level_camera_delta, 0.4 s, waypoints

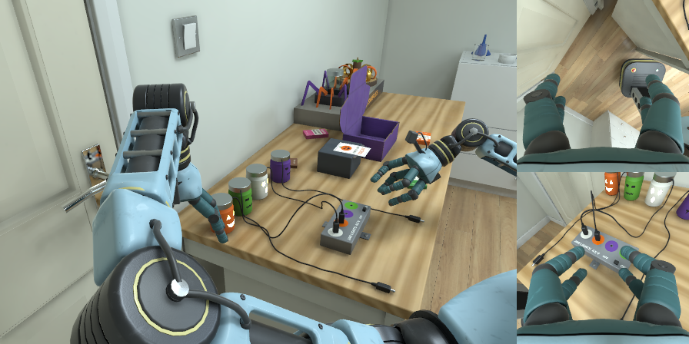R 292 464 762, -82 56 -11, -7 8 99, 47, tips 18 -32 131, 19 32 131, -19 32 131, -19 -33 131. L -136 385 496, 0 100 0, 98 0 21, 112, tips 19 66 131, 19 -66 131, -19 -66 131, -19 66 131. Base. Camera 576, -1 47 88, 100 2 0

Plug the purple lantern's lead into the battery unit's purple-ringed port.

R546510522499517443501t500500500i500500500m500500500r500499500 L500500500 B500500500
